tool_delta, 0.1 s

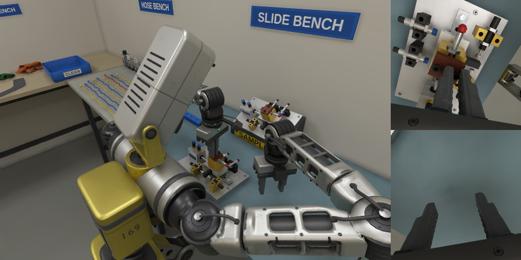R 197 572 515, 0 100 0, 99 0 12, 50. L 29 532 652, 0 100 0, -67 0 -74, 9. Base. Camera 659, -3 55 83, 100 6 0

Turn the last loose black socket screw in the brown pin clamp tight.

R500500500 L499500500500500500491 B500500500
